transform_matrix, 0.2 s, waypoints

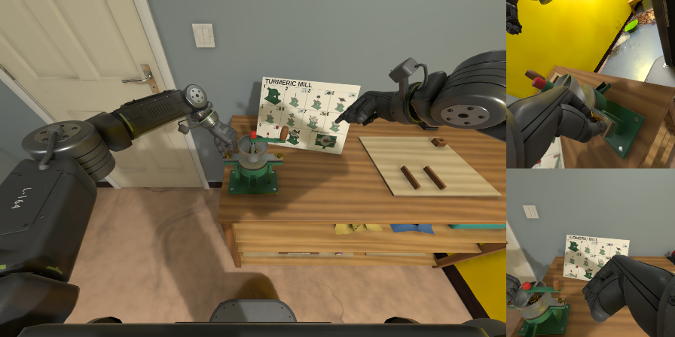R 487 -201 364, 21 60 -77, 94 -34 -1, 0, tips 18 37 67, 15 40 105, 5 37 62, -8 34 56, -19 33 50. L 583 87 167, 5 -2 -100, 37 93 0, 2, tips 23 -28 104, 13 -48 105, 6 -38 53, -9 -36 47, -18 -35 43. Base. Head 0 49. Camera 140 -1 597, 65 0 -76, 0 -100 0
right matrix: 0.268 0.941 0.206 0.487 0.725 -0.338 0.600 -0.201 0.634 -0.011 -0.773 0.364; gripper: 0.000; thumb: 0.018 0.037 0.067; index: 0.015 0.040 0.105; middle: 0.005 0.037 0.062; ring: -0.008 0.034 0.056; little: -0.019 0.033 0.050
left matrix: -0.929 0.367 0.053 0.583 0.366 0.930 -0.020 0.087 -0.056 0.000 -0.998 0.167; gripper: 0.002; thumb: 0.023 -0.028 0.104; index: 0.013 -0.048 0.105; middle: 0.006 -0.038 0.053; ring: -0.009 -0.036 0.047; little: -0.018 -0.035 0.043
base: 0.000 0.000 0.000
head: 0.000 0.850

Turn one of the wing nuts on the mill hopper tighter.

right matrix: 0.269 0.942 0.202 0.486 0.728 -0.336 0.598 -0.200 0.631 -0.014 -0.776 0.364; gripper: 0.001; index: 0.015 0.040 0.104; little: -0.019 0.033 0.051
left matrix: -0.787 0.597 0.155 0.579 0.585 0.802 -0.121 0.088 -0.197 -0.005 -0.980 0.167; gripper: 0.000; thumb: 0.013 -0.050 0.095; index: 0.018 -0.023 0.094
head: 0.002 0.850
